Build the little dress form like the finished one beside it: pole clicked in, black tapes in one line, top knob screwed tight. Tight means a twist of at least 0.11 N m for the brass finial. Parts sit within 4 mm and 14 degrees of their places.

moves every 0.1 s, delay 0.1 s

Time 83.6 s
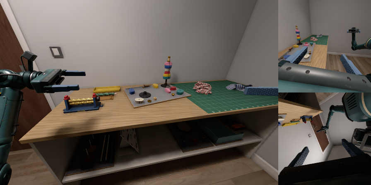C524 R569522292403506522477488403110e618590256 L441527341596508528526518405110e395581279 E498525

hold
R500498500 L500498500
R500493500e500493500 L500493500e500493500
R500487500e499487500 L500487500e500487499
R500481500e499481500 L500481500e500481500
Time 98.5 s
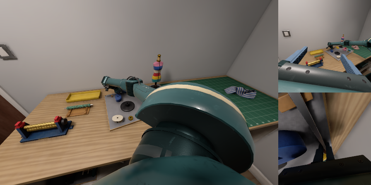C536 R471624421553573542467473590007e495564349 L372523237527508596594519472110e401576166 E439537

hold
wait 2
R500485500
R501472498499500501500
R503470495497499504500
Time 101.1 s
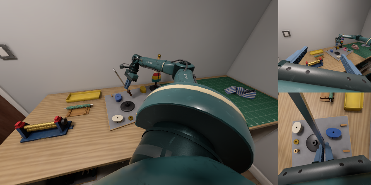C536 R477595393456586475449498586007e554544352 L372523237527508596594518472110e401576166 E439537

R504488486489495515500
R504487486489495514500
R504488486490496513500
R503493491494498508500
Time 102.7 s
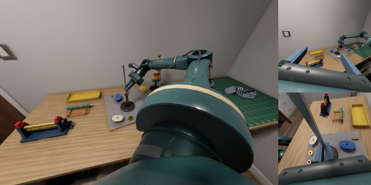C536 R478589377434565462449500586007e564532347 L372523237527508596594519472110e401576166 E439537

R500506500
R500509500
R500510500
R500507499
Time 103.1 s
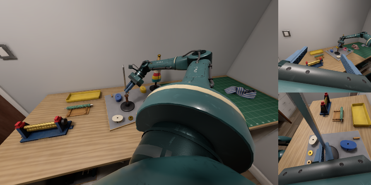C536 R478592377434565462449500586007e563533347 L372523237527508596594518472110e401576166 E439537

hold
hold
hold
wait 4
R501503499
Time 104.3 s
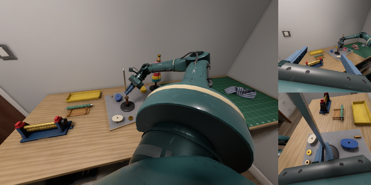C536 R478596377434565462449499586007e562534348 L372523237527508596594519472110e401576166 E439537

R500514499
R500517499500500499500
R500519499
hold
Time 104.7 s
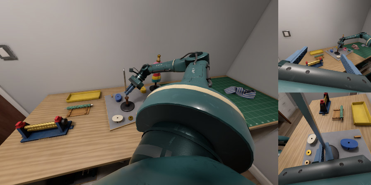C536 R478596378433564462450499587007e562534349 L372523237527508596594519472110e401577166 E439537

R500519499
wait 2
R500514499
R500510499
R500504499
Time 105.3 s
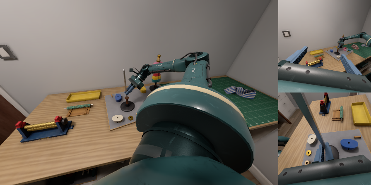C536 R478596378433563462450499587007e562534348 L372523237527508596594519472110e401577166 E439537

R500499499
R500494499
R500491499
hold
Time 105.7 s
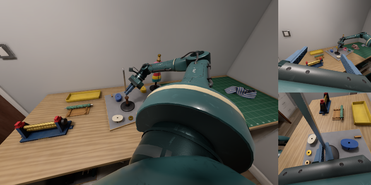C536 R478596377434565462450500586007e563533347 L372522237527508596594518472110e401576165 E439537

R500493500
hold
hold
hold
R500500500
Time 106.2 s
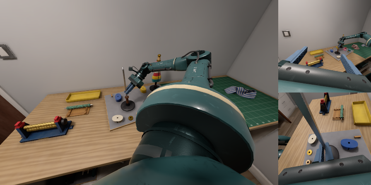C536 R478594377435565462450500586007e563533347 L372523237527508596594518472110e401576165 E439537

R500503500
R500504500
R501502500
hold
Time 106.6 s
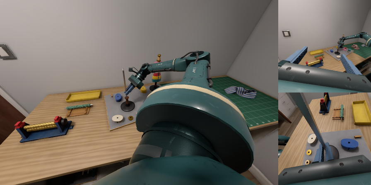C536 R478596377434565462449500586007e563534347 L372523237527508596594518472110e401576165 E439537

hold
R500501499
hold
R500502499501500500522
hold
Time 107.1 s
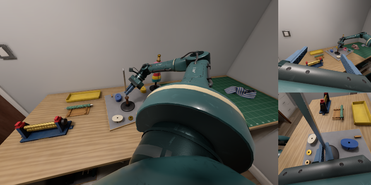C536 R478596377434565462450499586007e563534347 L372523237527508596594519472110e401576166 E439537

R500501500500500499500
hold
hold
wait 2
R509492505
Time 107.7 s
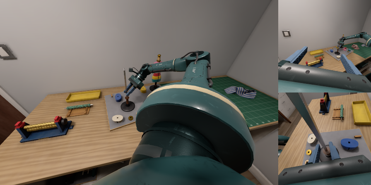C536 R478596377434565462450499586029e563534348 L372523237527508596594518472110e401576166 E439537

R518482511
R525474515
R528472516
R526475515
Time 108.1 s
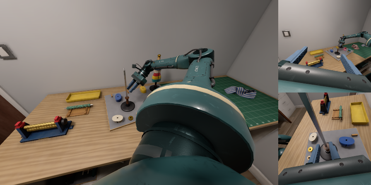C536 R486588382434565462450499586029e566528345 L372523237527508596594519472110e401576166 E439537

R520480512e505497496
R511489507
hold
R500500500
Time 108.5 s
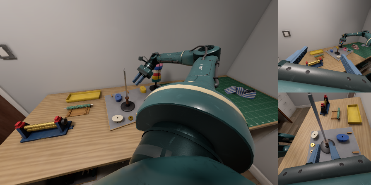C536 R493581386434565462450499587029e567528344 L372523237527508596594519472110e401577166 E439537

hold
B500500499
B499499493
B497496482
B496493468
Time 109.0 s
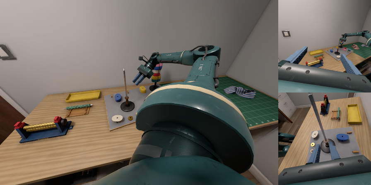C536 R494581386434565462450499586029e569528344 L372523237527508596594518472110e401577167 E439537

B494490456
B492487446
B491485437
B490484430
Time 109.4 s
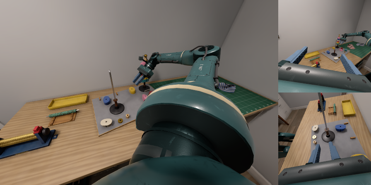C536 R494581386434565462450499586029e567528344 L372523237527508596594518472110e401577166 E439537

B489484426
B489483425
B489483425
B490484428
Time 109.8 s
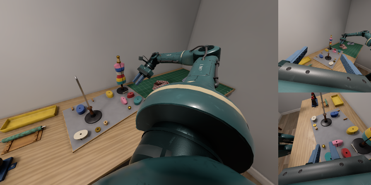C536 R494581386434565462450499586029e571528343 L372523237527508596594518472110e400576169 E439537

B490486433
B491487441
B493489451
B495491462
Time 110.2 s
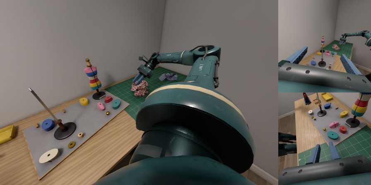C536 R493581386434565462450499586029e569528343 L372523237527508596594519472110e401576168 E439537

B497494475
B499497488
B500499493
B500497486
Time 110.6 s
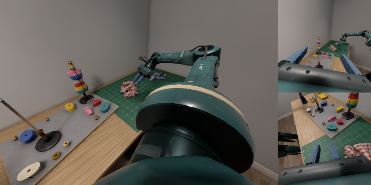C536 R493581386434565462450499586029e567528344 L372523237527508596594519472110e401576166 E439537

B501493473
B501489459
B501486448
B501483439
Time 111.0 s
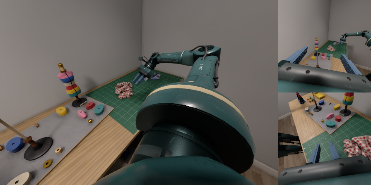C536 R493581386434565462450499586029e567528344 L372523237527508596594518472110e401577166 E439537

B501481432
B501481427
B501480425
B501480425
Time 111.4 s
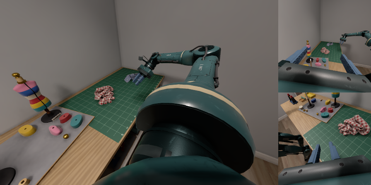C536 R494581386434565462450499586029e571528343 L372523237527508596594518472110e400576170 E439537

B501481427
B501482431
B501484438
B501486448
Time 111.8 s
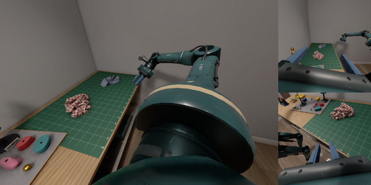C536 R493581386434565462450499586029e570528343 L372523237527508596594518472110e400576169 E439537

B501489459
B501492471
B501496483
hold
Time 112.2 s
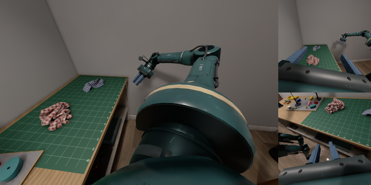C536 R493581386434565462450499586029e567528344 L372523237527508596594519472110e401576165 E439537

hold
hold
hold
hold
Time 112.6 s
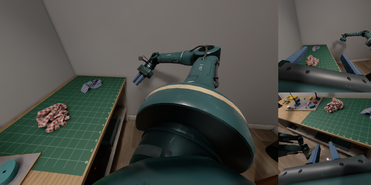C536 R493581386434565462450499586029e567528344 L372523237527508596594518472110e401577166 E439537

E505500
E520500
E546500
E575500
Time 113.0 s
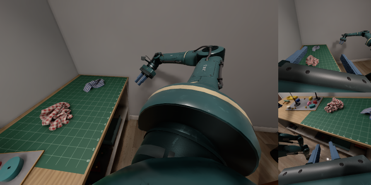C536 R505581386431565467456499590029e575528339 L373523247534508594592518466110e397577173 E443537

E604500
E629500
E648501
E662501
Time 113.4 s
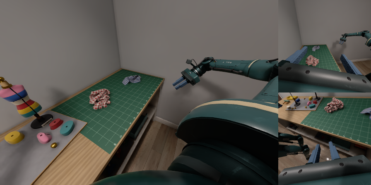C536 R581581364424565505505499600029e620528289 L398523306575508566564518425110e383576230 E472537

E668501
E666500
E656500
E640500
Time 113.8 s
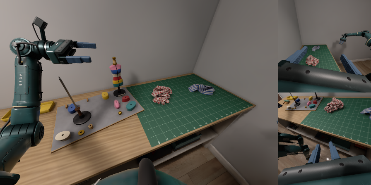C537 R651581277446565553570499572029e630528195 L475523354600508500499518402110e414576307 E513537

E619501
E592501
E560500
hold
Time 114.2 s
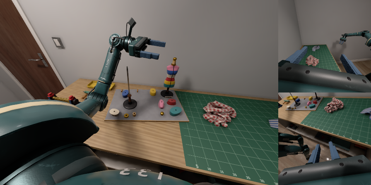C537 R657581208474565572594499534029e603528143 L532523353590508457456518412110e456576337 E539537

hold
hold
hold
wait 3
L510498490498500506495
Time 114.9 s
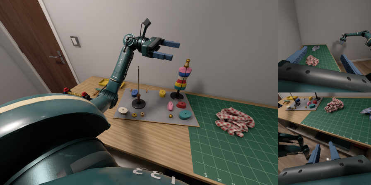C537 R656581201477565573595499530029e599528138 L538523351588508453453518414110e461576339 E542537

L520497480495500513500
L525496474494500517500
L526496473494500518500
L527495473493500517500
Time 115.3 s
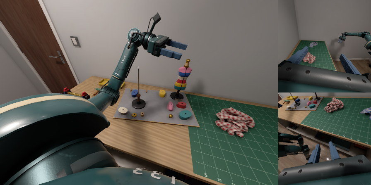C537 R656581201477565573595499530029e599528138 L546522343585522452451503413105e466569342 E542537

L527496473493500517500
L526498473493500518500
L526500473494499518500
L524503476494497517500
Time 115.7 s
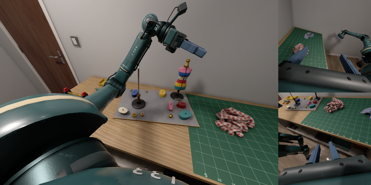C537 R656581201477565573595499530029e599528138 L558520332577538449453480414105e476559344 E542537

L520505479495495517500e522485498
L518507482496493517500
L518509483496492517500
L518511483496492517500
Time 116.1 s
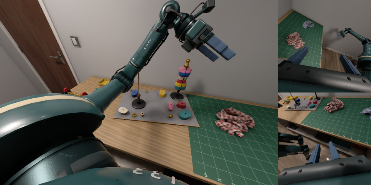C537 R656581201477565573595499530029e599528138 L567523323569554452468464413105e484552343 E542537

L517511483496492517500
L516513484496492517500
L515514485496492516500
L514516487497491515500
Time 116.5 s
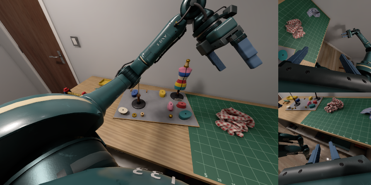C537 R656581201477565573595499530029e599528138 L574528316559567456489452413105e492546341 E542537

L513516489499489514500
L512517491501487514500
L511518492502487514500
L510519493501487513500
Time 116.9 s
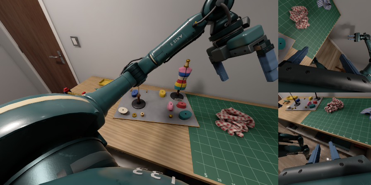C537 R656581201477565573595499530029e599528138 L580536311550579465515452414105e498542338 E542537

L509520494501486513500
L508521495502486513500
L507521496502487513500
L506521497503487512500
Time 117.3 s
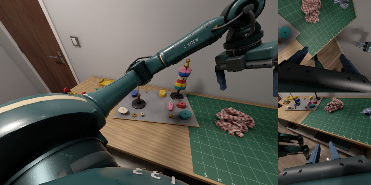C537 R656581201477565573595499530029e599528138 L583543309541588475539458418105e503540336 E542537

L506522499504486511500
L506523501505485509500e507490495
L505525504507484507500
L503525507508484506500
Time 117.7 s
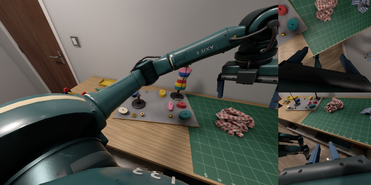C537 R656581201477565573595499530029e599528138 L586554309529595490564473428105e507537332 E542537

L502525507508484507500
L502525508508484507500
L502525508508484506500
L500525509508484506500
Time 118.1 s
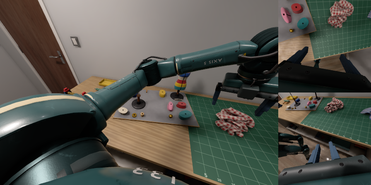C537 R656581201477565573595499530029e599528138 L587564311520598505580486442105e510537330 E542537

L500525509509485506500e507494493
L500526511509485506500e506494493
L499526513509485504500
L498528516511485502500
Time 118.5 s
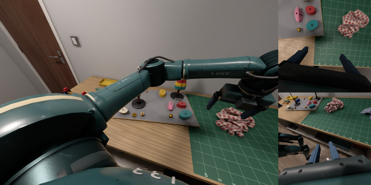C537 R656580201477565573595499530029e599527138 L587576316507597523593502464105e514536327 E542537

L498530518513486500500
L498530520513486499500
L497529521513486498500
L496529521513486498500
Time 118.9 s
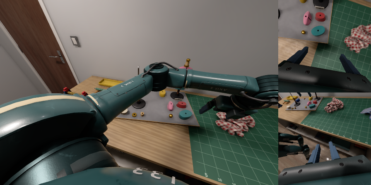C537 R656580201477565573595499530029e599527138 L586587323500592539598507484105e516539325 E542537

L496530521513486499500
L496529521513486499500
L495529521513486499500
L495528520512487499500
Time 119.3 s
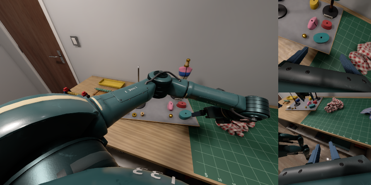C537 R656580201477565573595499530029e599527138 L584601334490581558599506509105e519547321 E542537

L496528520512487499500
L496526519512487499500
L496523516511489499500
L497513509507494499500
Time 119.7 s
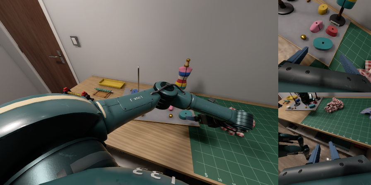C537 R656580201477565573595499530029e599527138 L582613342478570568596502530105e524555314 E542537

L499504503502498500500
hold
hold
L496505506500499500500
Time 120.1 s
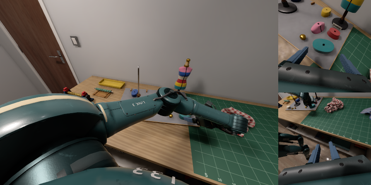C537 R656580201477565573595499530029e599527138 L581616344475567570594500533105e524556313 E542537

L491510514500498500500
L490514518500498500500
L491515518
L493516516
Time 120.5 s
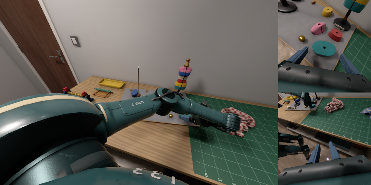C537 R656580201477565573595499530029e599527138 L578620350474567569594500535105e522559315 E542537

L494514515
L496509510
hold
hold
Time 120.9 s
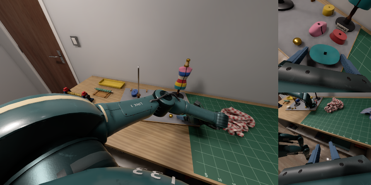C537 R656580201477565573595499530029e599527138 L576625355474567569594500535105e521561315 E542537

L501499499500500500478
hold
L500500500
hold
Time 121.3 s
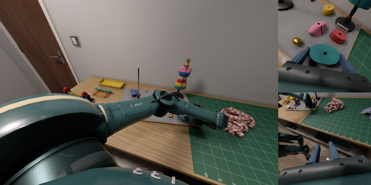C537 R656580201477565573595499530029e599527138 L576625355474567569594500535090e521561315 E542537

hold
hold
L499485500500500500494
L497470500500501500500
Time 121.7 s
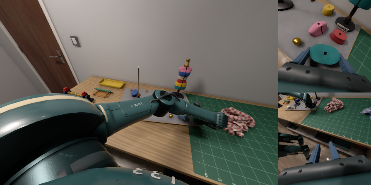C537 R656580201477565573595499530029e599527138 L576625355473567569594501535087e521561315 E542537

L491464500500505500500
L484466499500511500500
L477469498500516500500
L473471497500518500500
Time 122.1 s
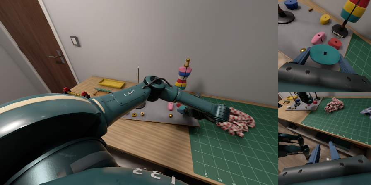C537 R656580201477565573595499530029e599528138 L570608354485567573598500520087e509549331 E542537

L471473497500518501500
L471474497500518501500
L471474497500519501500
L471474497500519501500
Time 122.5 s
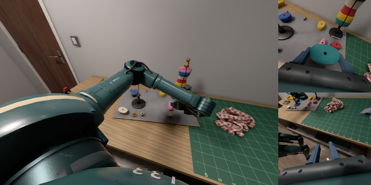C537 R656580201477565573595499530029e599528138 L559597353503567574600500496087e494541340 E542537

L471474497500519500500
L471475497500519500500
L471475498500519501500
L471475499500519501500
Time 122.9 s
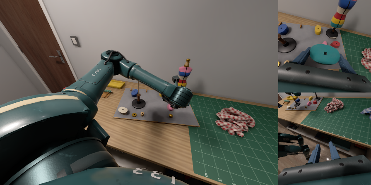C537 R656580201477565573595499530029e599528138 L545585351527567569593500464087e466532347 E542537

L472475500500519500500
L471475501500519500500
L471476502500519500500
L471476503500519500500
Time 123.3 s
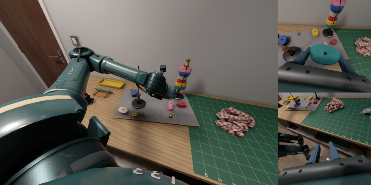C537 R656580201477565573595499530029e599528138 L532574351546567559579500439087e437530343 E542537

L470477505500518501500
L470477506501518501500
L470478507501519500500
L470478509500519500500
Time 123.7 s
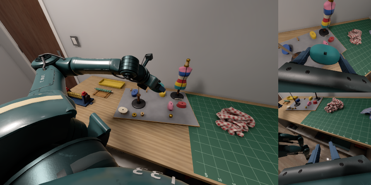C537 R656580201477565573595499530029e599528138 L519564353560567544559500419087e412536330 E542537

L469478511500519500500
L469479511501519501500
L469480511501519501500
L469481512500519500500
